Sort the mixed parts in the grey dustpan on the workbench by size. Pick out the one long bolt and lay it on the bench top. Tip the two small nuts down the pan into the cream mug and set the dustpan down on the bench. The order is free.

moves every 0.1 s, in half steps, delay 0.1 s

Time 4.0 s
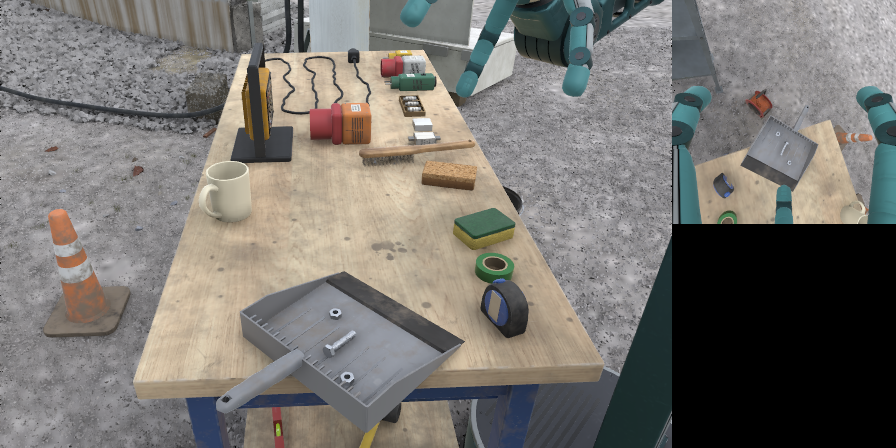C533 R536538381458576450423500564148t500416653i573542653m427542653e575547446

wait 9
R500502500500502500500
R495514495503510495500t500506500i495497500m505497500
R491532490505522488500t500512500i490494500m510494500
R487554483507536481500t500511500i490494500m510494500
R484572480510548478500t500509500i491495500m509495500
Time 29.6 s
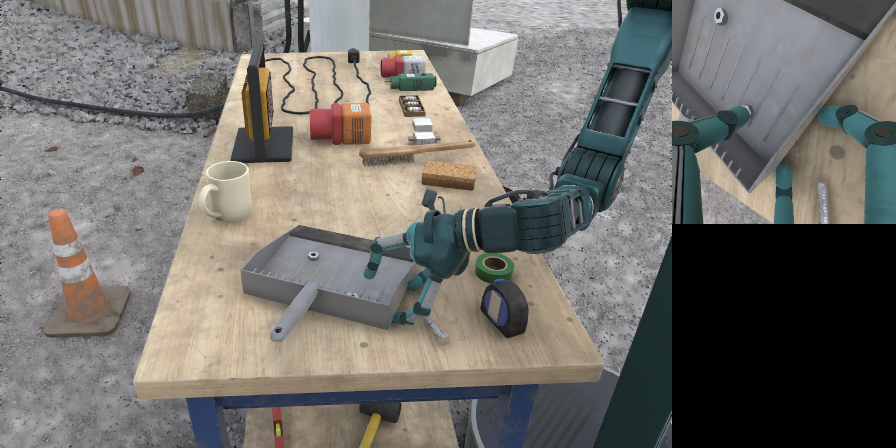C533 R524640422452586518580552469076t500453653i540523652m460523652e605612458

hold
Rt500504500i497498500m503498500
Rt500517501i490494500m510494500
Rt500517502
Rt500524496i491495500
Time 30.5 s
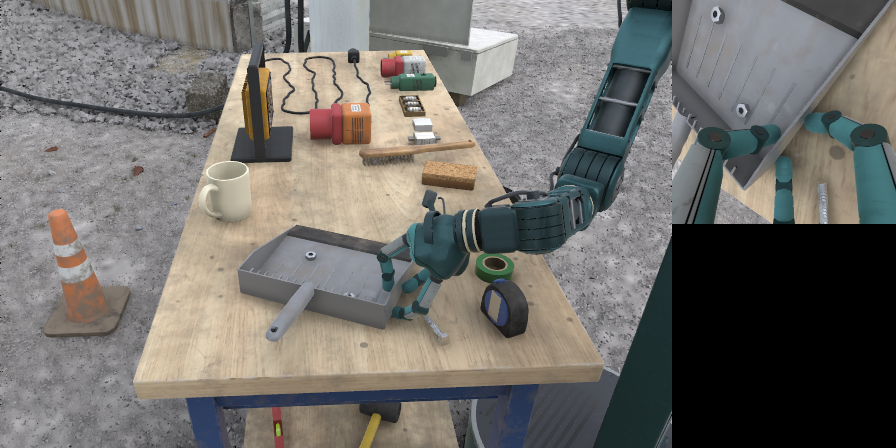C533 R524640422452586518580552469034t500490647i527515652m470518652e605612458

Rt500519492i501501499
Rt500519492i505503499
Rt500520489i506504499m503498500
Rt500520488i506504500m505497500
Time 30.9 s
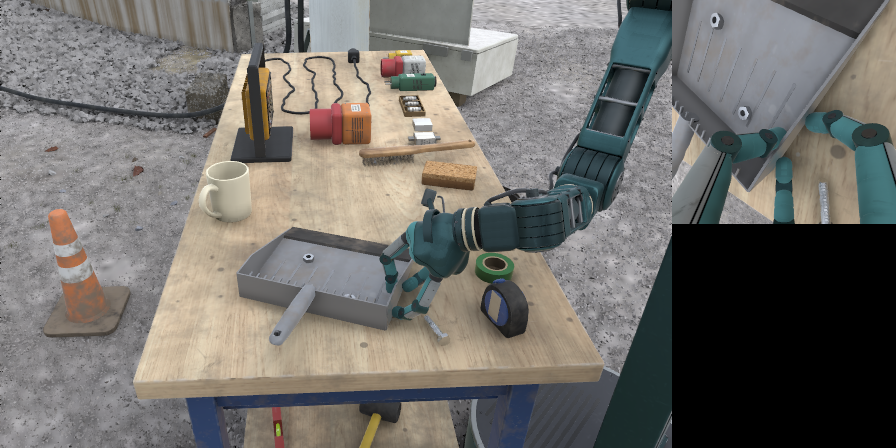C533 R524640422452586518580551469034t500496649i529517652m468519653e605612458

Ri504502501m507496500
Ri499499502m509495499
R501498502
R500484500502502501500
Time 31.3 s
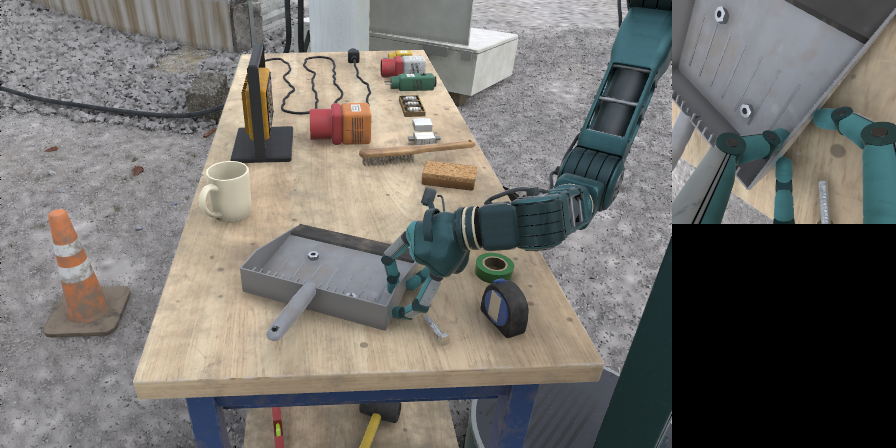C533 R524639422452586517580551470038t500498649i536521652m468519653e605612458

R498466501504502501500
R499450498504500501500i493496499m502499499
R502446499506500500500i488493498m503498498
R502444499i483490496m505497497
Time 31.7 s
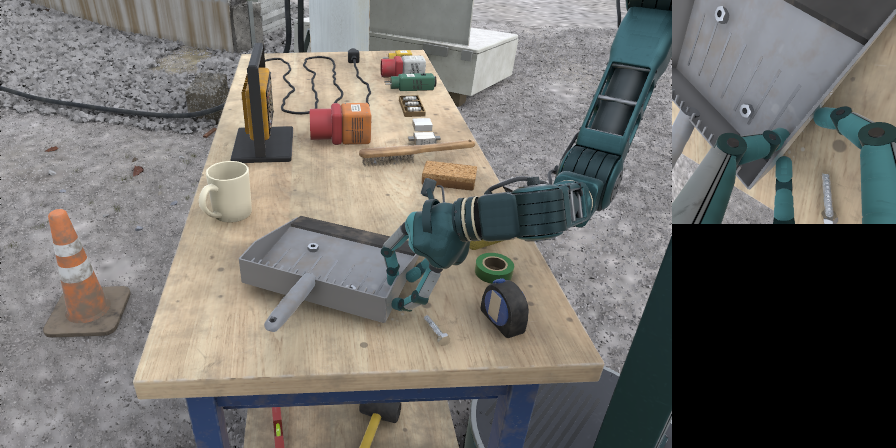C533 R524634422453586519581551470037t500498649i536521654m468519654e604610456

R500454500505500503500i481489495m507496496
R499466498505500503500i482489494m510494496
R502480499i483490493m512493497
R502490499i487492494m513492498
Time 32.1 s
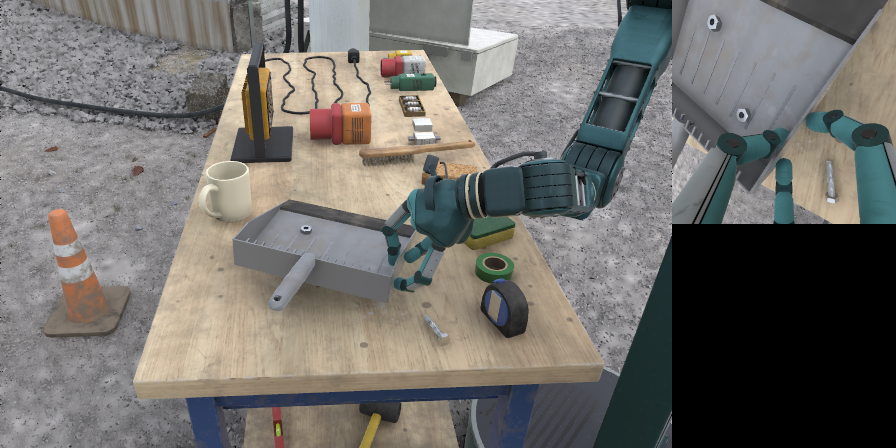C533 R524625422453586522581551472032t500498650i528516652m468519651e602607454

hold
hold
R496492501508500506500
R490486501515498508500
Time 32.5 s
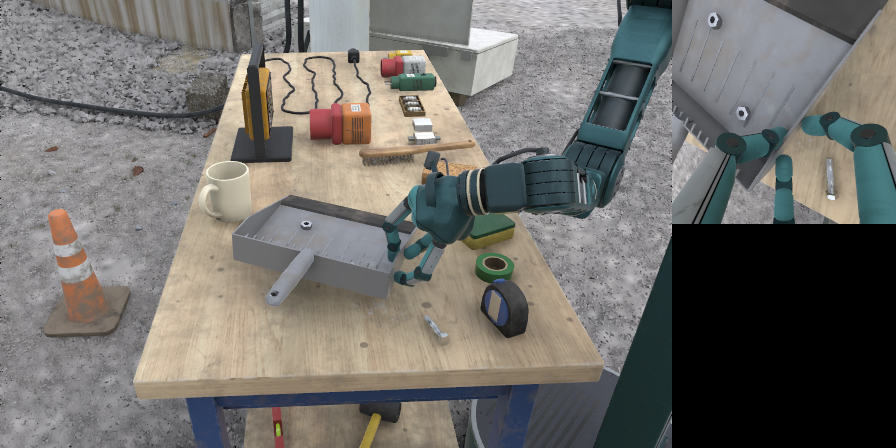C533 R524624422453586522581552472026t500496651i525514650m473516651e602607453

R482480503522496512500
R475476507528494517500
R466474512533490520500
R457470518533488520500
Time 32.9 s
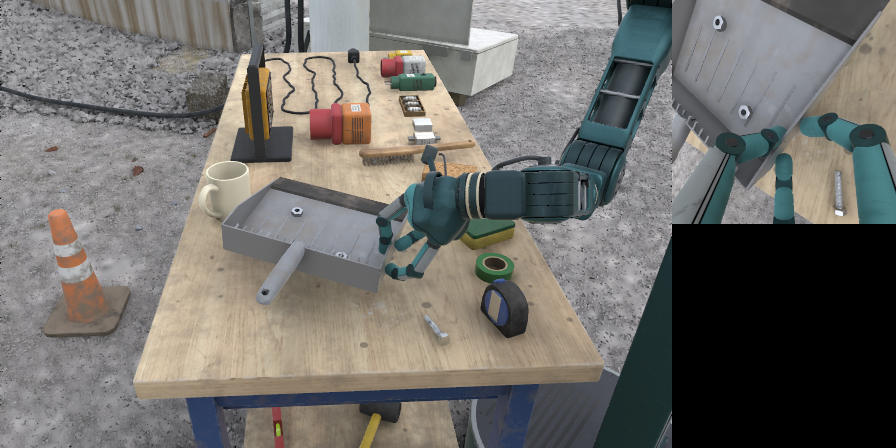C533 R520621423447578533578560482025t500495651i523513649m474515651e602605452

R447470525533484520500
R436470533531482520500
R425468538526480520500
R415468545524478518500
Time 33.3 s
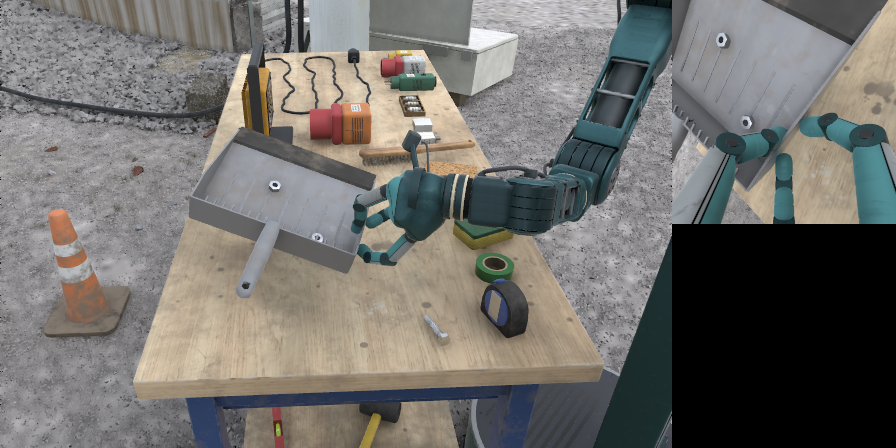C533 R509614428434562543570571505025t500495651i523513649m474515651e600606454

R409468545518478518500
R405472546510480514500
R400478543498480509500
R399484541489482505500
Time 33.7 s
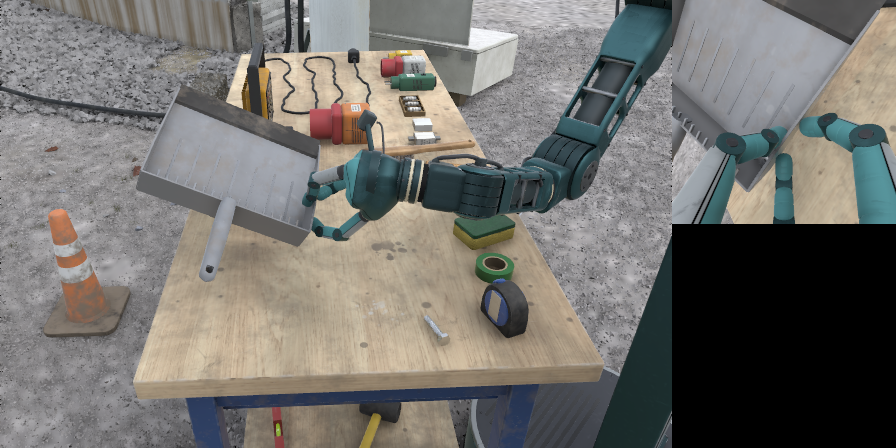C533 R490608437422549539560576524024t500496651i523513649m474515651e593607461

R404492536476482505500
R413500531468484505500
R427502523461488503500
R442502516461490503500
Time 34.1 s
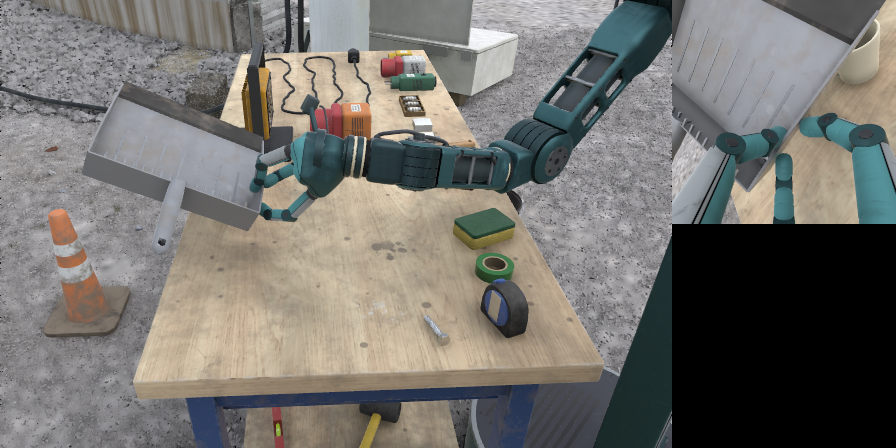C533 R470607444417551523556581521024t500495651i523513649m474515651e583602468

R458500512461492503500
R467500509465494502500
R479498506473496501500
R487498504482496501500
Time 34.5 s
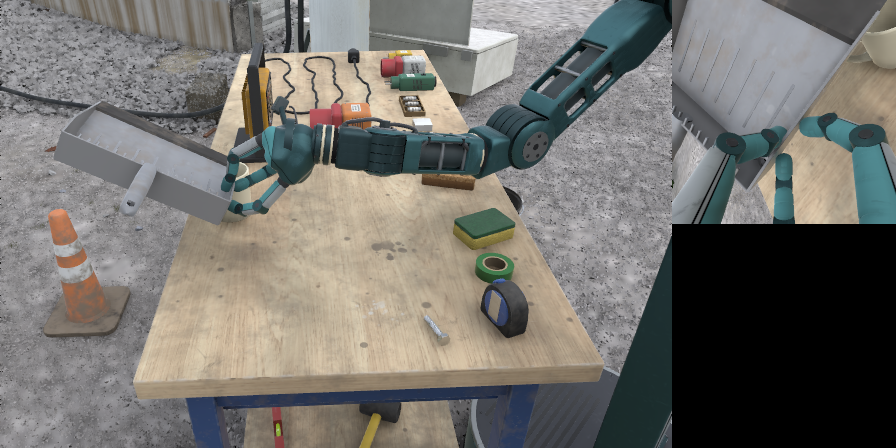C533 R459608447416555504555584502024t500495651i523513649m474515651e577598472

hold
hold
hold
hold
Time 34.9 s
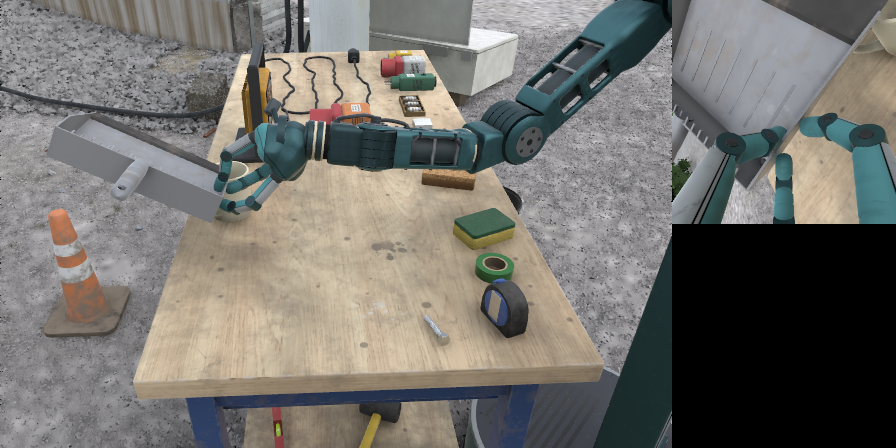C533 R457608447417555498555583496024t500495651i523513649m474515651e575597474

hold
R504496501
R504496501499500502500
hold
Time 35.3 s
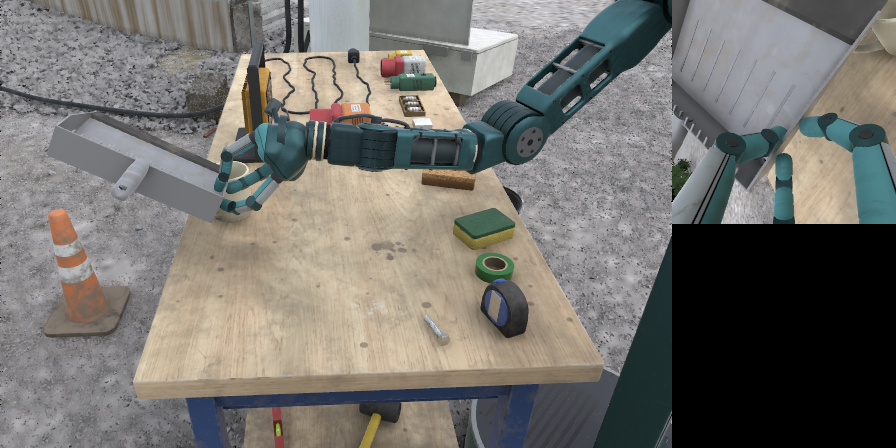C533 R457608447417555498555583496024t500495651i523513649m474515651e575597474

R502496501
hold
R502494501
R502488506492500502500
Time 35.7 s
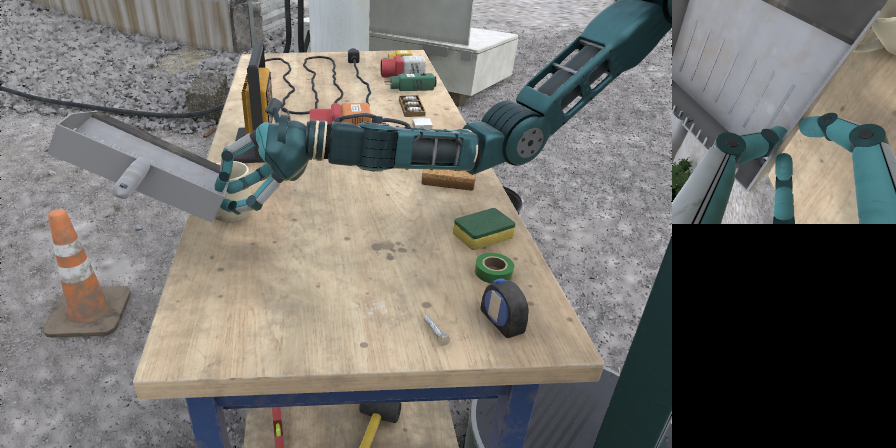C533 R458608447416555498555583495024t500495651i523513649m474515651e575598474

R501480510484500501500
R501472518475500499500
R500468523470500496500
R497468528469498494500
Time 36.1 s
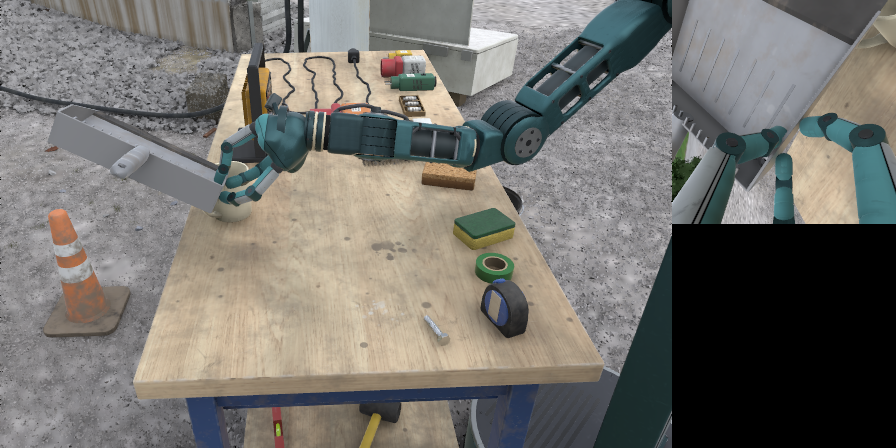C533 R457605448417555492556582487024t500495651i523513649m474515651e575598475

R496468528469496492500
R496470530468496490500i511506504m493504502
R496470530466496491500i514508504m489506503
R494468531466494491500i517510504m486508504
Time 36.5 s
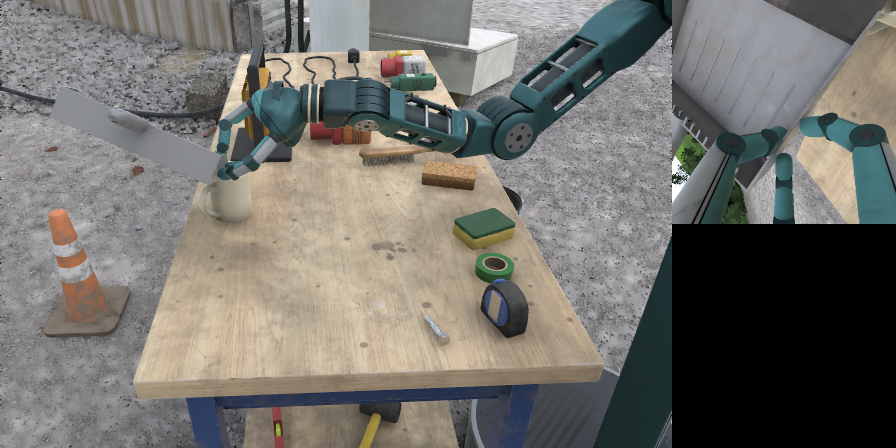C533 R457599454421557477562573470025t500495651i524514649m474515651e573598480

R495466533467494493500i513508503m489506503
R496466537467496495500i504502502m498501501
R498470536468496497500i492496502m507496499
R498478530475498499500
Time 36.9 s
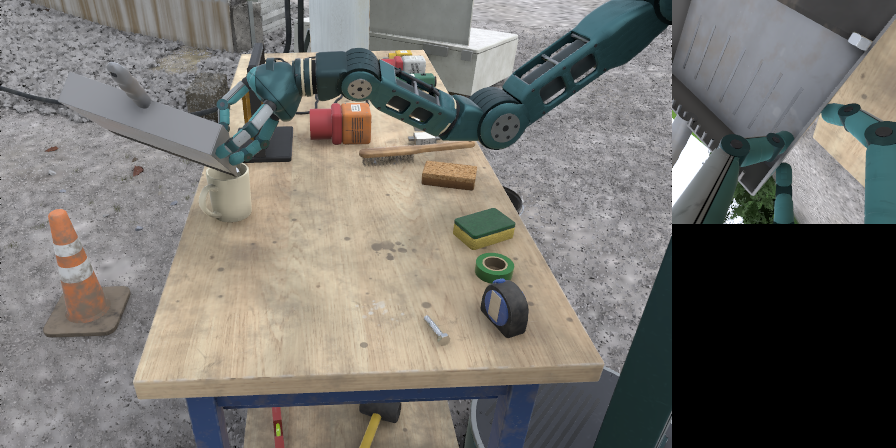C533 R456592460426555461567559456051t500503647i544525654m459524655e570596487

R500484521482500501500
R501492510
R501496504
R501498502501500502500
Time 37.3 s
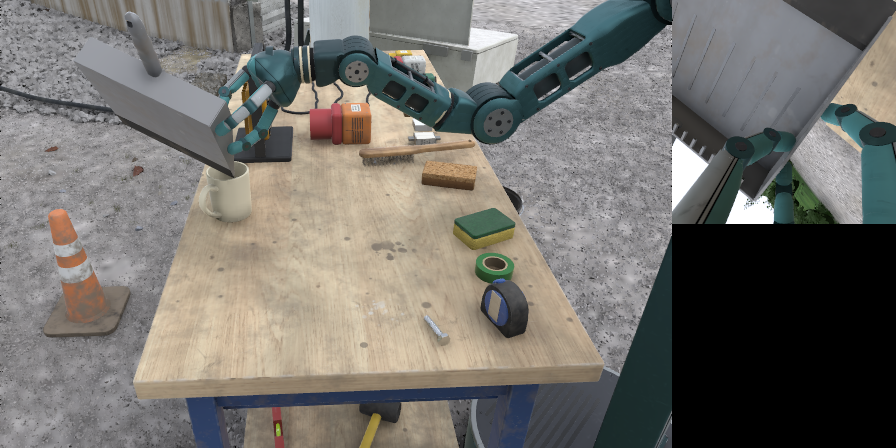C533 R455589464427549453568552449048t500504646i542525656m462522654e569596491

hold
hold
hold
hold
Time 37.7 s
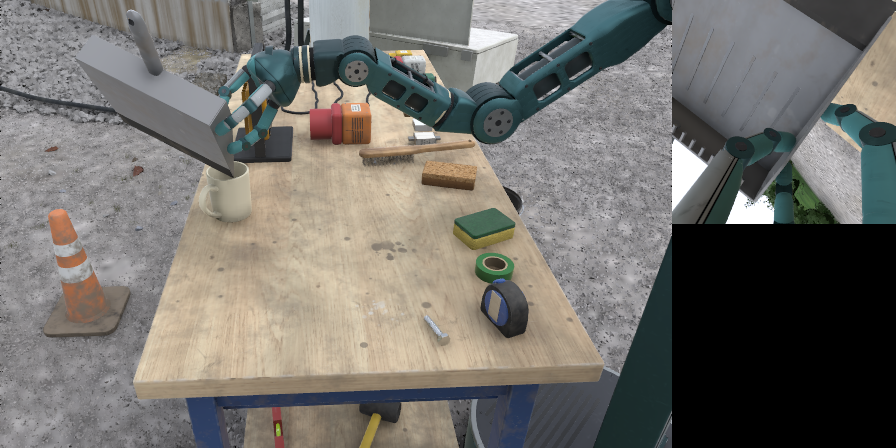C533 R455589464427549453568552449048t500504646i542524656m462522654e569596491

R500500500
hold
R500500500
hold
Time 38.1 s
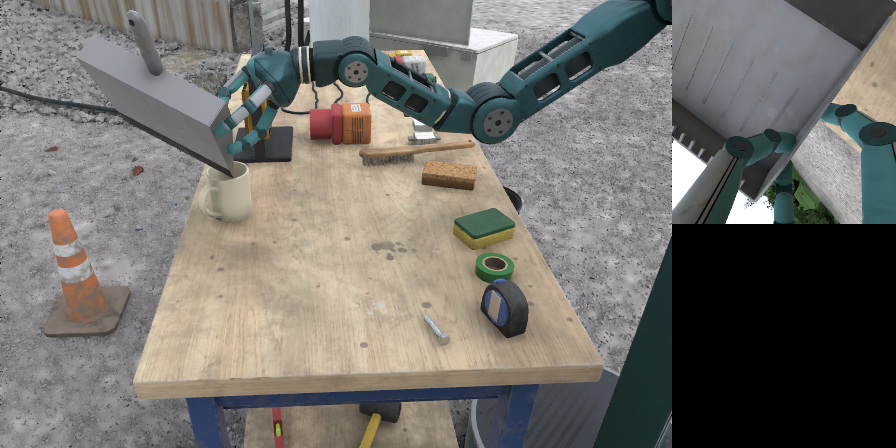C533 R455589464427549453568552449049t500505646i542525656m462522654e569596491

hold
hold
R521498492506500498500
R541500484515500496500
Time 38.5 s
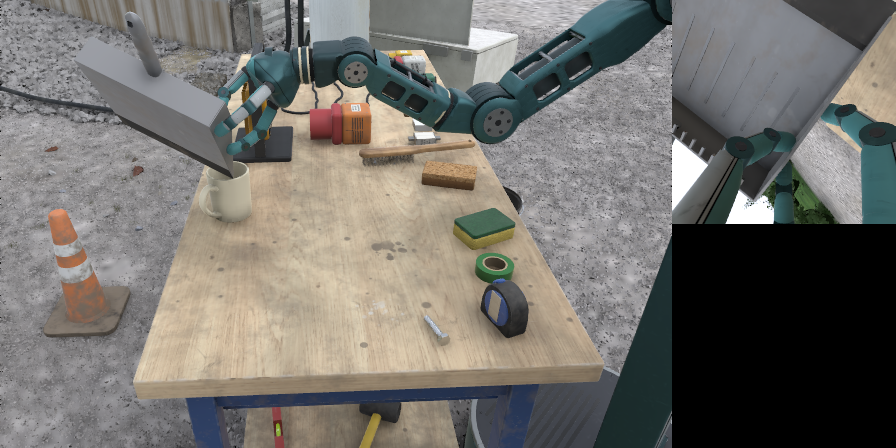C533 R455589464427550453568552449048t500504646i542524656m462522654e569596491

R565500471523498492500
R579502463530498487500
R590502458533500484500
R595504452534502482500
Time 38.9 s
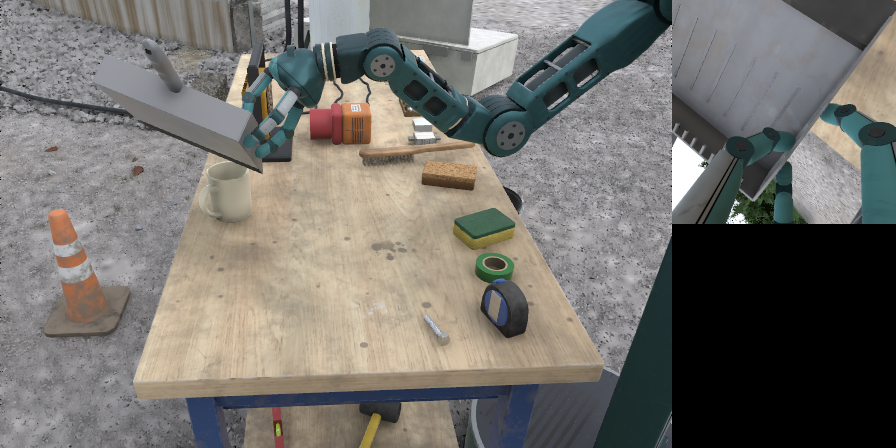C533 R469590458432563462573554459048t500504646i542524656m462522654e573600487

R594506450534504480500
R593510447533504478500
R592516445533504476500
R590520443531506477500
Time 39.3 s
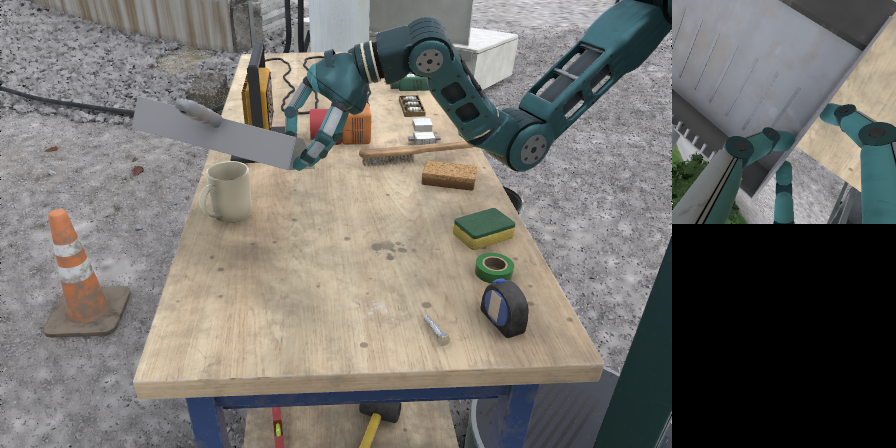C533 R488593448443579480581550469047t500503647i542524656m462522654e578602476

R587528440530508475500
R584538439528508475500
R579550440526508476500
R572564444523510479500
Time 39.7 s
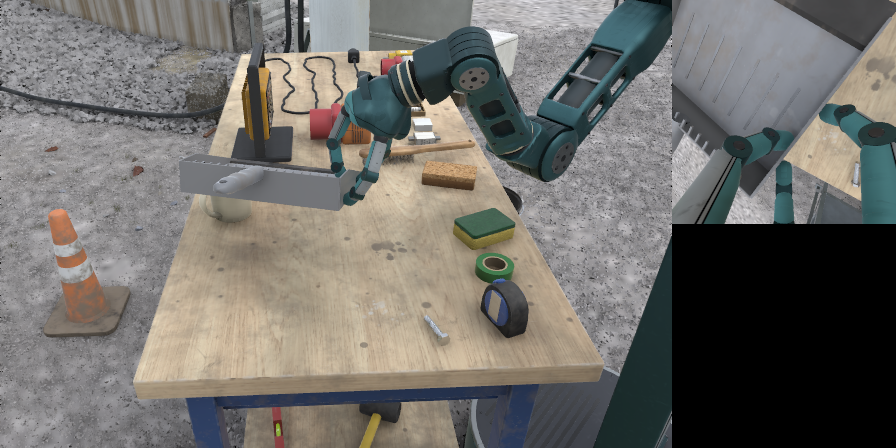C533 R506601436458591500588541474047t500502648i542524656m462522654e584600462

R562574449520510482500
R556584455516508483500
R544594465511506488500i493496500
R534600472509506493500i494497501
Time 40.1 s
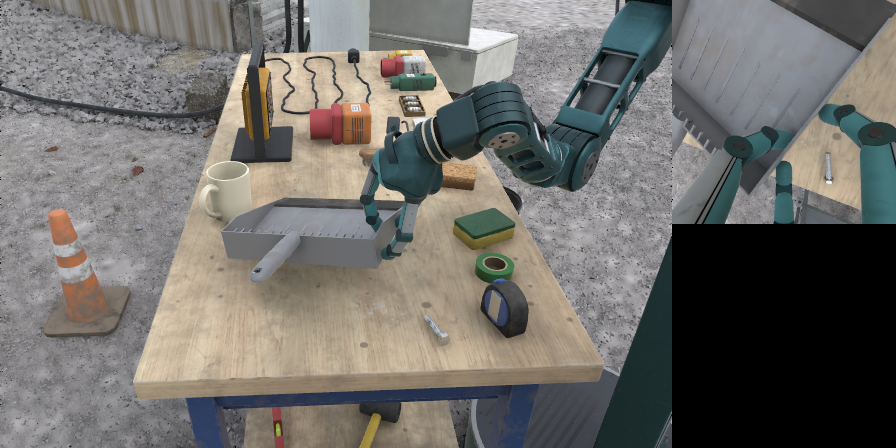C533 R519617426472595514591531473046t500501648i542524656m462522654e591600454

R520594484i495497501
R510582493
R504562499i496498501
R502544499i496497501
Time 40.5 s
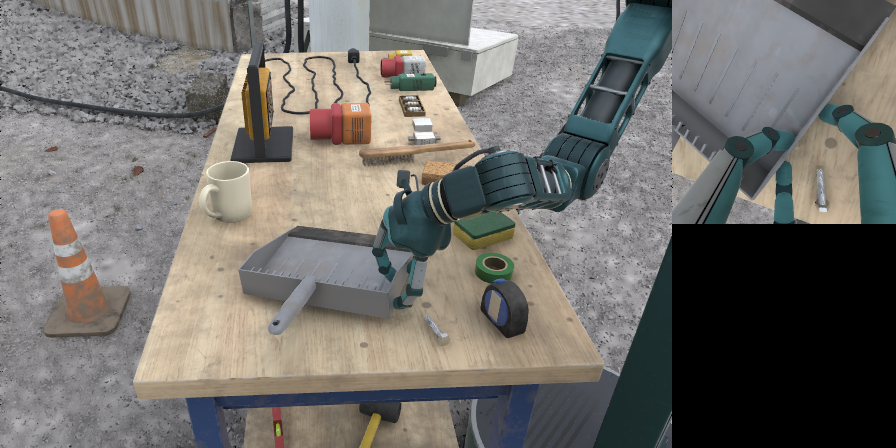C533 R523636423474595518591530472047t500503647i541524657m462522654e596604455

R500520500
R500506500
hold
R500502500500500500500
hold
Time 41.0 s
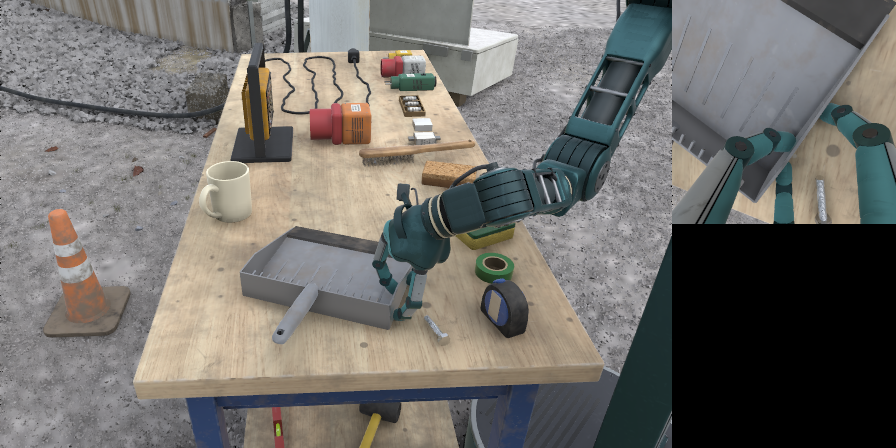C533 R523640423474595518591530472048t500504646i541524658m462522654e597605456

hold
R501502502500500500500t500509493i497498500m504498500
Rt500503498i499499500m501499500
Rt500499500i501500500m499500500
Rt500499500m499501500
Rt500498500i502501501m498501500
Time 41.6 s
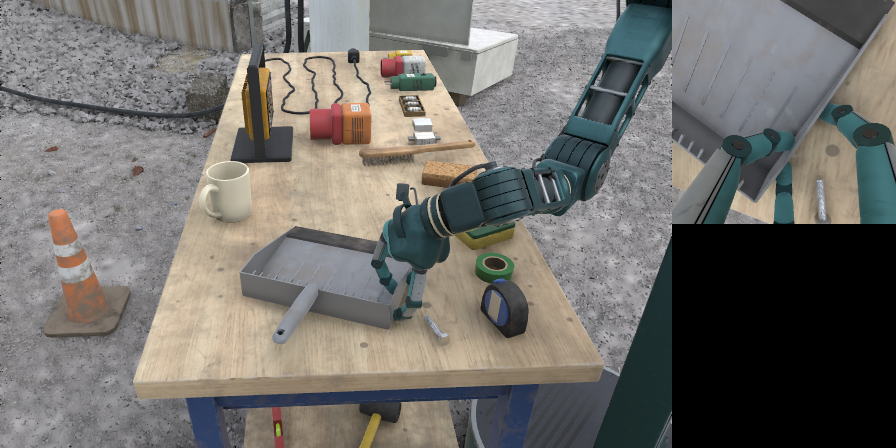C533 R523640423475595518591529472047t500502647i542524658m462522654e596605456

Rt500498500i503502501m497502500
Rt500490497i513508500m494503499
R502498499t500479495i521512497m488507498
R506482498t500469494i522512496m482510498
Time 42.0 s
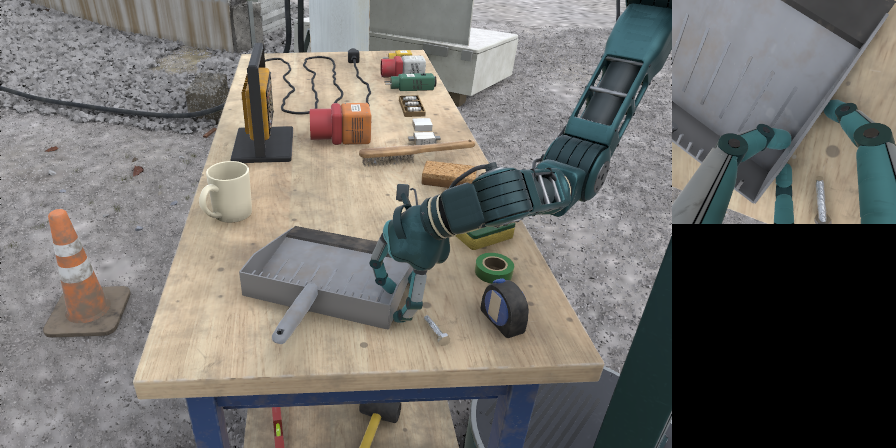C533 R523640423475595518591529472058t500496645i550529659m458524654e597605456

R511464495t500475500i516509495m484509498
R512442492t500474510i510506496m495503499
R513426494t500480510m503498500
R510408493i504502498m506496500
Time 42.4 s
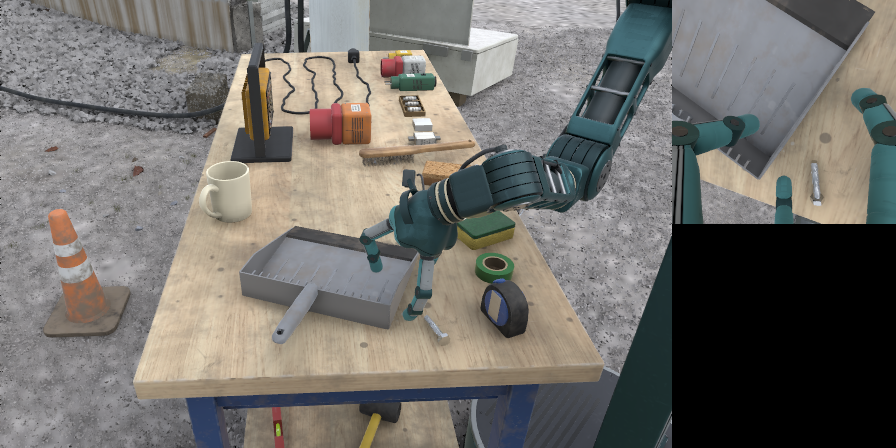C533 R525632422474595518591530472108t500461650i570540654m443533652e597604454

R509398493499500498500m506497500
R507398494m505497500
R507408494i499500500m505497500
R505428495i498499500m504497500
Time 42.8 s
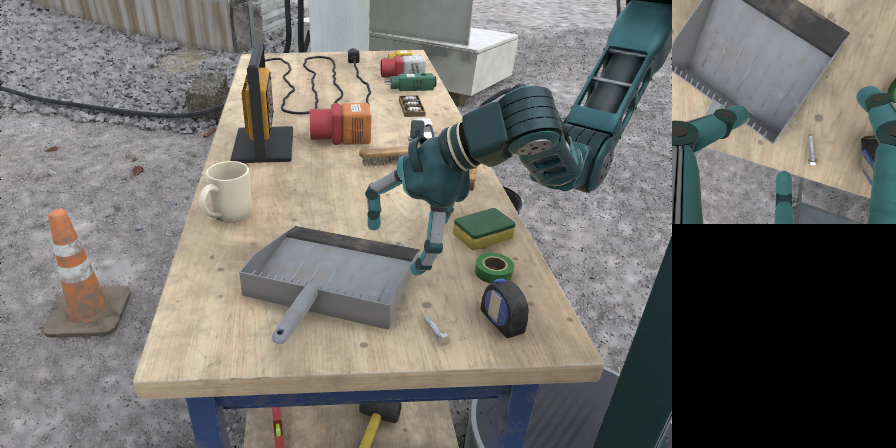C533 R527611421475595517591529472110t500452653i573542652m450529652e594597449

R503450497i497498500m504498500
R502476499i497498500m504498501
R502492499i497498500m504498501
Ri497498500m504498500
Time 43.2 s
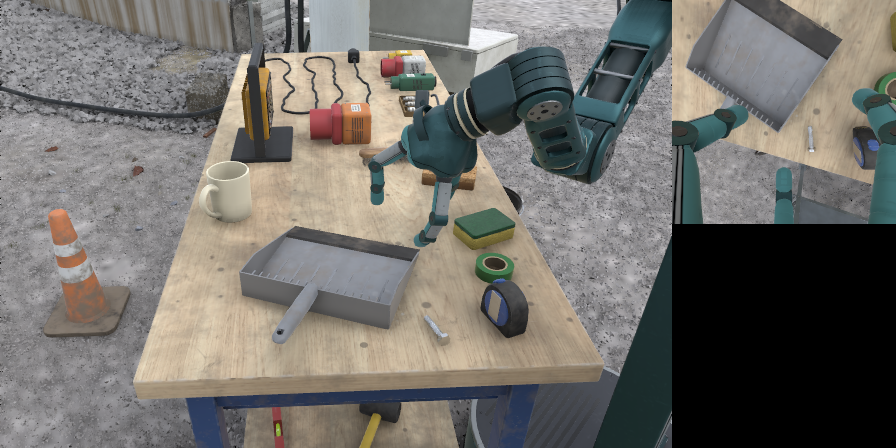C533 R527603420475595517592529472103t500452653i569540653m455526653e592592446

Ri497498500
Ri496498500
Ri496498500
Ri496498500
Ri496498500
Ri496498500
Ri496498500
Ri496498500
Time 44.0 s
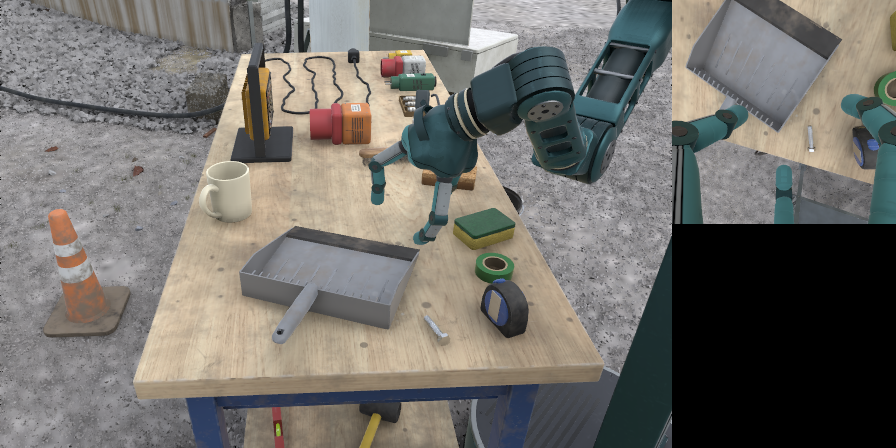C533 R527603420475595517591529472093t500452653i559534653m458524652e592592446

Ri496498500
Ri496498500
Ri496498500
Ri496498500
Ri496498500
Ri496498500
Ri496497500
Ri496497500
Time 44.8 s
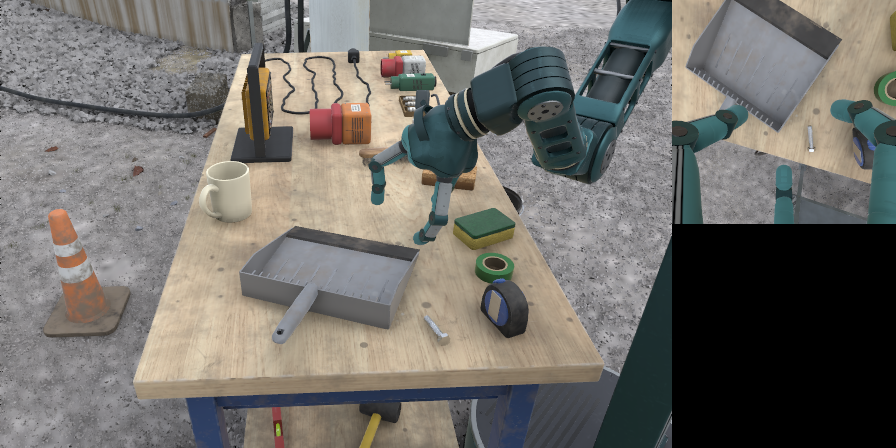C533 R527603420475595517591529472087t500452653i551529653m458524652e592592446

Ri496497500
Ri496497500
Ri496497500
Ri496498500
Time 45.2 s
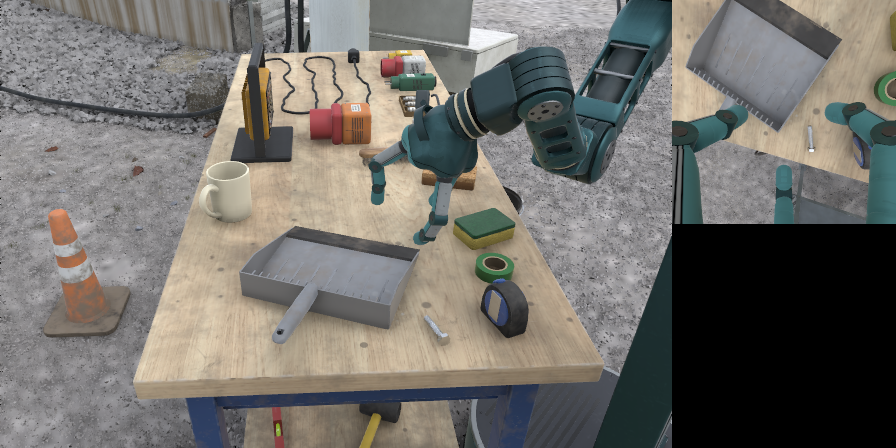C533 R527603420475595517591529472083t500452653i546526653m458524652e592592446

Ri497498500
hold
hold
hold
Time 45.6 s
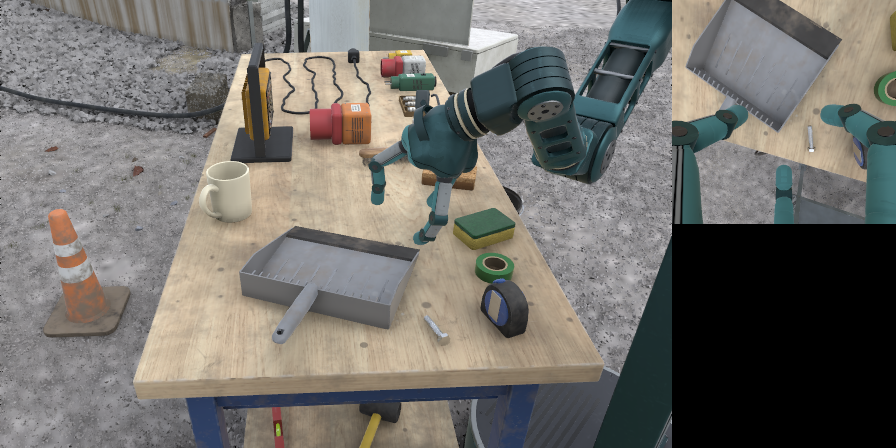C533 R527603420475595517591529472081t500452653i542524653m458524652e592592446

hold
hold
hold
hold
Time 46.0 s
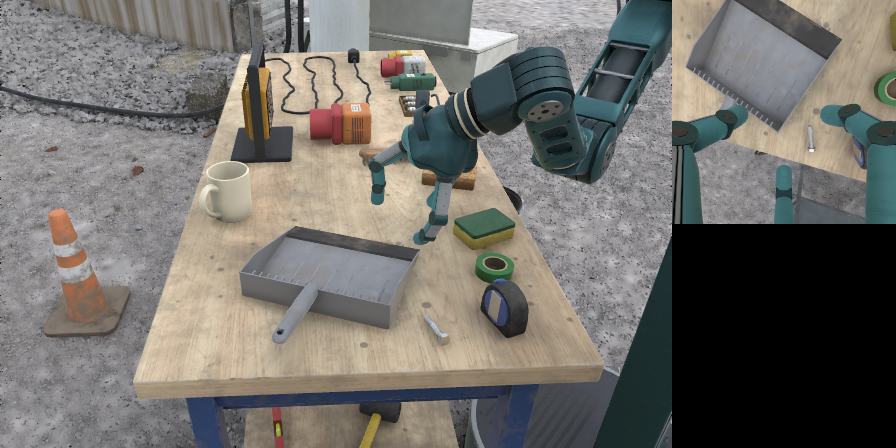C533 R527603420475595517591529472081t500452653i542524653m458524652e592592446

done
